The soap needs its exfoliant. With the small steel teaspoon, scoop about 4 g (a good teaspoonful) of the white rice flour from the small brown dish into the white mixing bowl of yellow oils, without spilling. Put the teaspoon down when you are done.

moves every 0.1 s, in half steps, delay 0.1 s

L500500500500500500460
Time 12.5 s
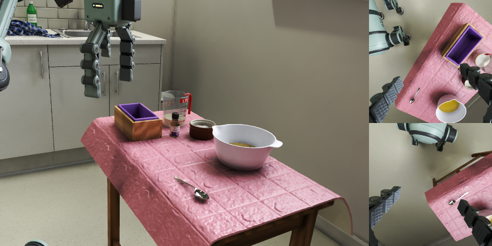C520 R466538399500600500525500597116e413492334 L451540498500600500525500597116e372498524

L512506489499504497460
L531514470499508494460
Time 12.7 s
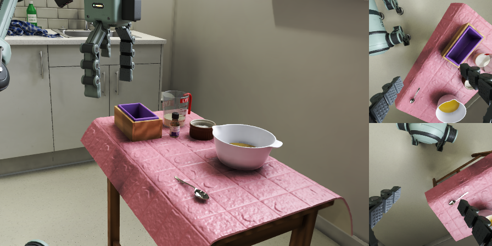C520 R466538399500600500525500597116e413492334 L451540498501600500525500597116e372498524

L549524453496514491500
L563534438494518487500
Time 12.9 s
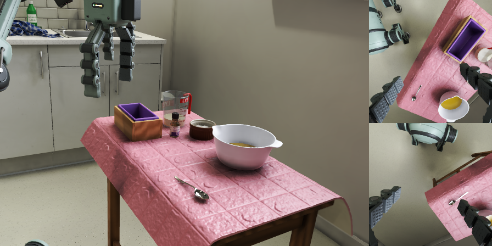C520 R466538399500600500525500597116e413492334 L455542494503600500529499596113e374498524

L569542432494522484460e551502502
L572546432492522483460e552504500
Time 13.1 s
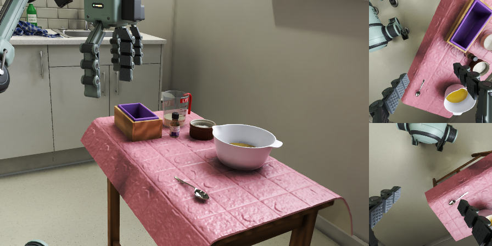C520 R466538399500600500525500597116e413492334 L460545489506600498534500594096e380498524

L569550432492522483460
L568556434490524482467
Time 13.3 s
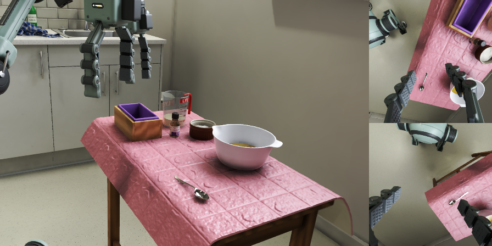C520 R466538399500600500525500597116e413492334 L468550481512599495542500591067e386498524

L566560438489524484500
L563562438489524484500
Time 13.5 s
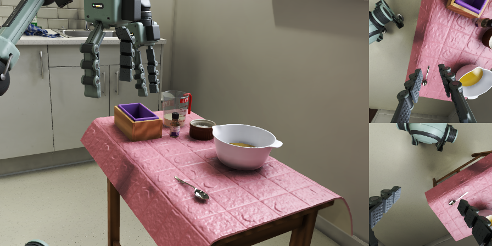C520 R466538399500600500525500597116e413492334 L476556474517598491550499586038e393499524

L560566439487524483500e554524501
L558570442486524484500e554526501
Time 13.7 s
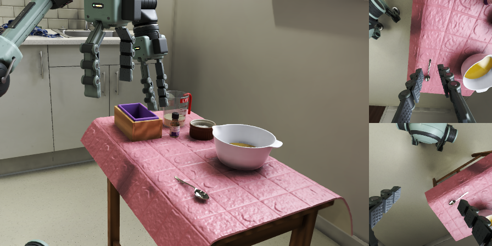C520 R466538399500600500525500597116e413492334 L484565465522596484560500580034e399501524

L556574446486526484500e556534502
L554578449485526486500e554538501
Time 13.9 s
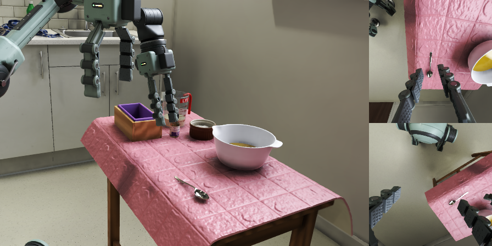C520 R466538399500600500525500597116e413492334 L489570461524595479565500576034e406503523

L549582453485524486500
L544584457485522486500
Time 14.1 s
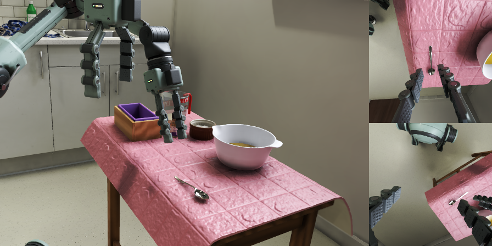C520 R466538399500600500525500597116e413492334 L496581453526592470574500567034e412507523

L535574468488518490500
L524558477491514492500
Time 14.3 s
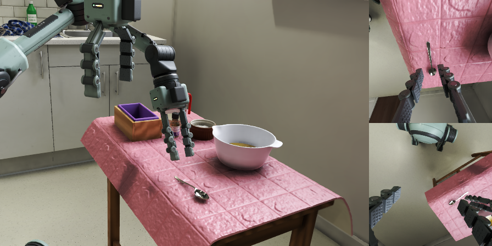C520 R466538399500600500525500597116e413492334 L500591449528589464579500561034e418512522

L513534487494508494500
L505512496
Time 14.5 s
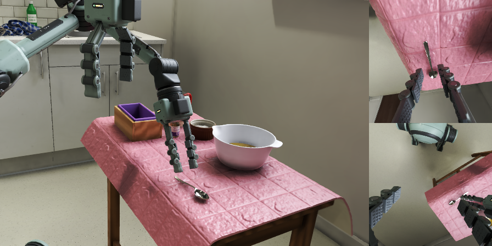C520 R466538399500600500525500597116e413492334 L503596447528587460582500557034e422516522

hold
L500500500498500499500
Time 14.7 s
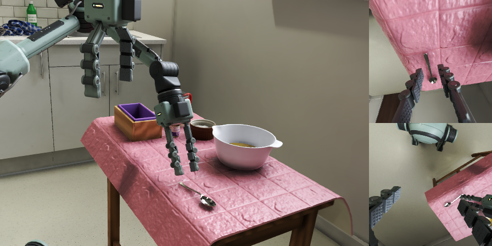C520 R466538399500600500525500597116e413492334 L503597446528587459582500557034e423517522

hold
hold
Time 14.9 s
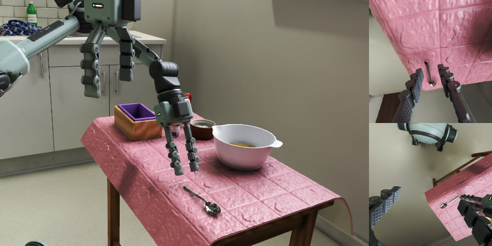C520 R466538399500600500525500597116e413492334 L503597446528587459582500557034e423517522

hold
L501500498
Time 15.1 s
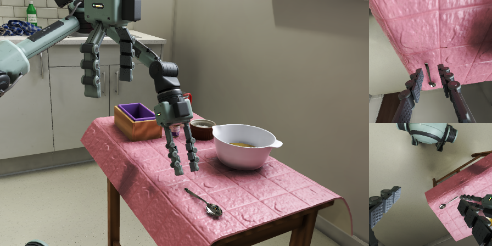C520 R466538399500600500525500597116e413492334 L503597446529587459582500557034e423517523

L508498484500502500500
L514498466500504500500
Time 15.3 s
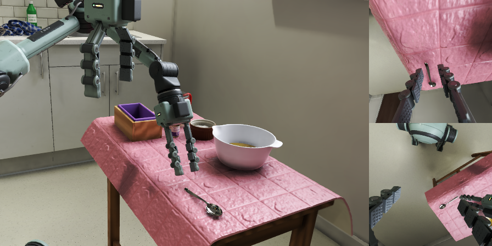C520 R466538400500600500525500597116e413492334 L503597446528587459582500557034e423517522

L522500450500504500500
L525502442500504500500
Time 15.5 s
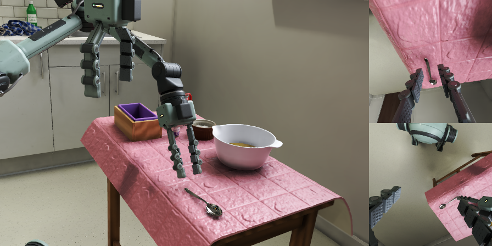C520 R466538399500600500525500597116e413492334 L505597441528587458583500555034e426516520

L519504451500504500500
L514506466
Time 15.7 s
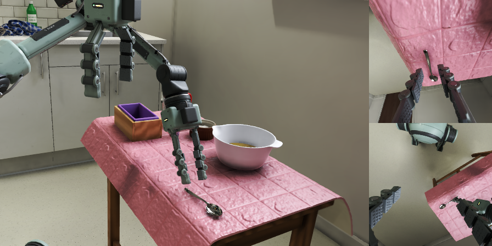C520 R466538399500600500525500597116e413492334 L508597435527587458584500554034e431514514

L508504484498502499500
L503500495
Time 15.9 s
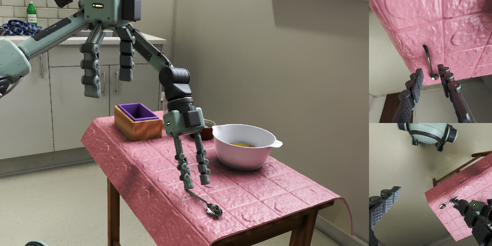C520 R466538399500600500525500597116e413492334 L509598432526587458585500553034e434513511

L500500500500500500500
hold
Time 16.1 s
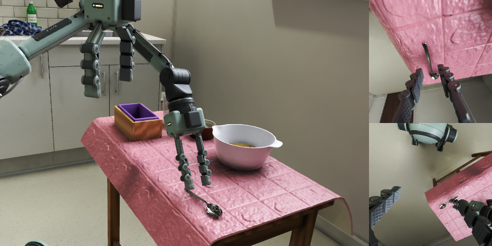C520 R466538399500600500525500597116e413492334 L509598432526587457585500553034e434513511

L500502500
L500518500
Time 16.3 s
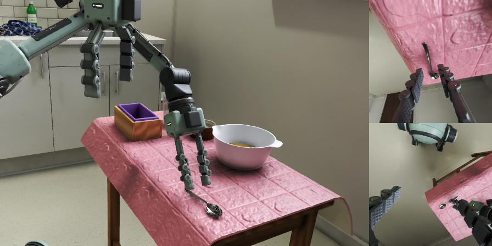C520 R466538399500600500525500597116e413492334 L509598431526587458585500553034e434513511

L499534502
L499536502
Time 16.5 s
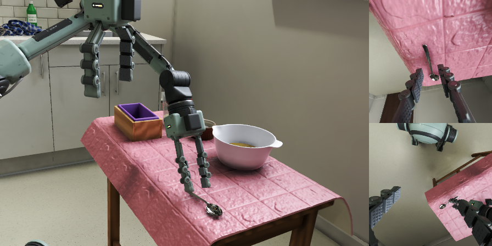C520 R466538399500600500525500597116e413492334 L509600431526587458585500553034e435514510

L500530500500500500466
L500522500
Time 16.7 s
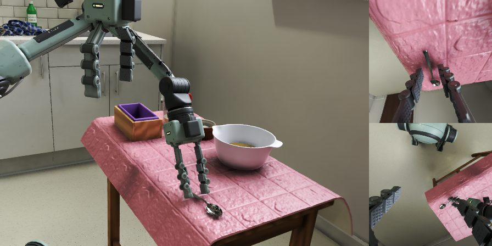C520 R466538399500600500525500597116e413492334 L509604432526587458585500553034e436515510

L500518500
Le506500494
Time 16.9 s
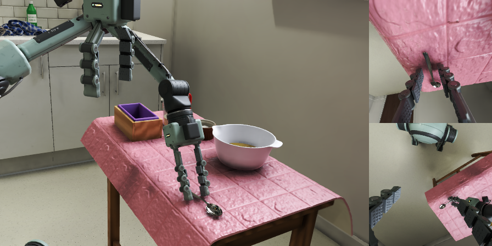C520 R466538399500600500525500597116e413492334 L509605432527586457585500553034e437516510

hold
hold
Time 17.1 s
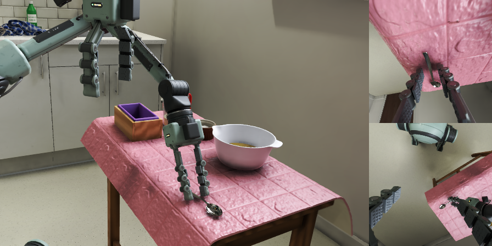C520 R466538400500600500525500597116e413492334 L509605432527586457585500553032e437515510

hold
hold
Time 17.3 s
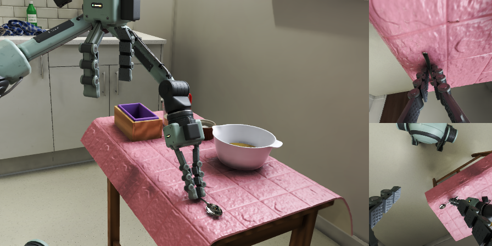C520 R466538399500600500525500597116e413492334 L509605431527586457585500553009e437515510

hold
L490492505506484506500
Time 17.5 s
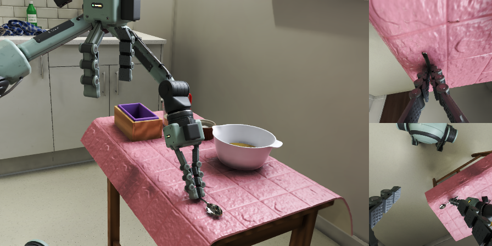C520 R466538399500600500525500597116e413492334 L509605431527586457585500553006e437515510

L483468513509466513500
L478446519510456514500
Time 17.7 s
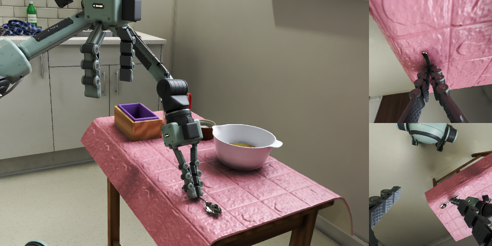C520 R467538400500600500525500597116e413492334 L508604432528588462580501560006e436513508

L473442531511452516500e467450489
L468444546509450520500e462472511
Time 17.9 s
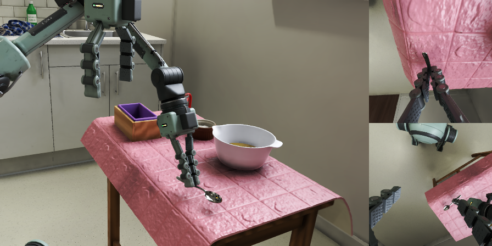C520 R466538399500600500525500597116e413492334 L505597435529591470568502573006e433504505

L464448557508450521500e458484525
L460450567506452520500e455494533
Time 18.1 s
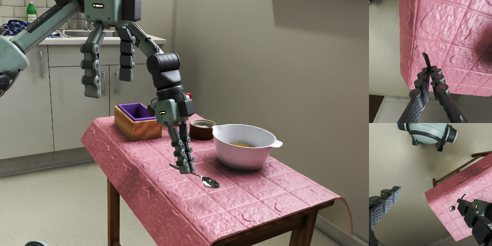C520 R467538400500600500525500597116e413492334 L502592441527594478552505585006e429501506

L458454573505454518500e451494535
L460460581503454518500e449492532
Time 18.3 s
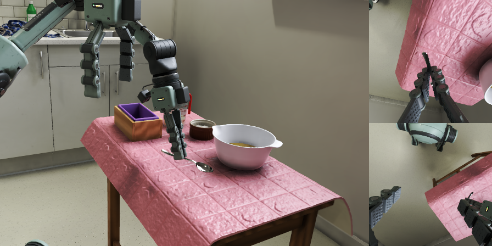C520 R466538399500600500525500597116e413493334 L498587446525595483540506591006e423500510

L462464585502454520500
L469466589499454521500
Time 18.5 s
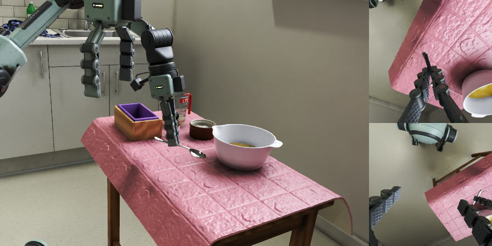C520 R466538399500600500525500597116e413492334 L493582457520597489519508598006e418500514

L480470591499452521500
L495476589497450519500
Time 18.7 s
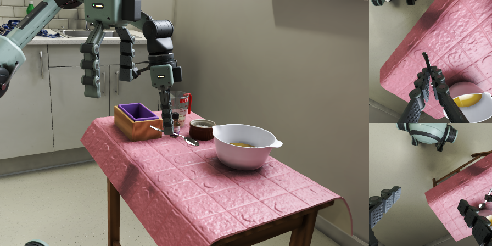C520 R466538399500600500525500597116e413492334 L491579465516598490505509599006e412500517

L510482585494448520500
L523488579493448519500
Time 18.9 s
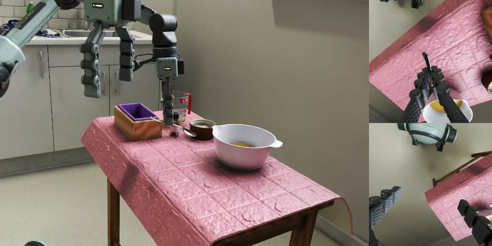C520 R466538399500600500525500597116e413492334 L490576475510599491485510598006e409501519

L534494574491448518500e524502489
L538498571489448517500
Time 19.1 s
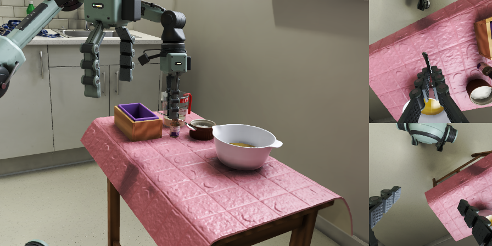C520 R466538400500600500525500597116e413492334 L493575485503599489460512591006e410502520

L540500575489450514500
L541502578488450511500
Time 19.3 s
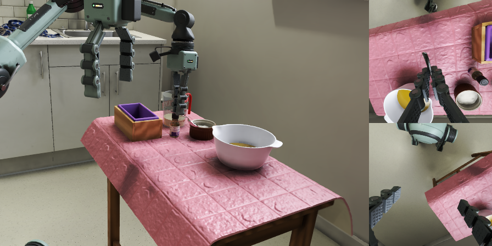C520 R466538399500600500525500597116e413492334 L497574493499599484442512581006e414502518

L541506578486448510500
L540510575486450510500
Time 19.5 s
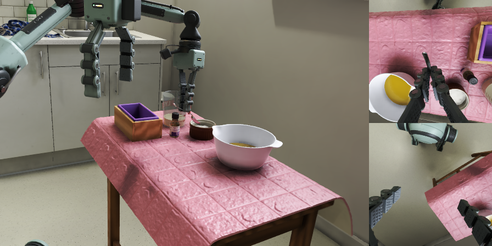C520 R466538399500600500525500597116e413492334 L502575502498598479427513567006e417505518

L538512574486454508500e535546508
L530510562490462505500e525548513
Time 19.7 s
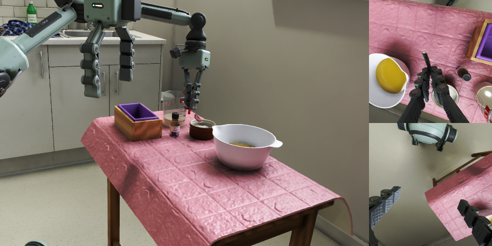C520 R466538399500600500525500597116e413492334 L506576510499596473415513551006e422509518

L520510546492472502500e516538512
L511506524497486501500e508520505
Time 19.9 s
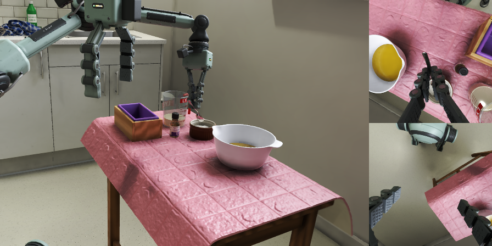C520 R466538400500600500525500597116e413492334 L509577517501595469409513539006e425515520

L505502508500496500500
hold
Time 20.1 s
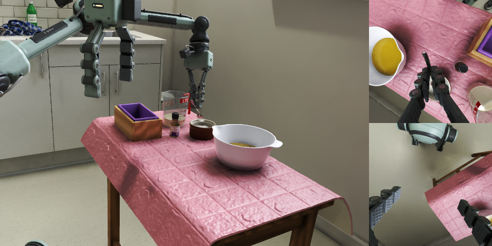C520 R466538400500600500525500597116e413492334 L510577519502595468408514535006e426517520

hold
L504516498491500504500
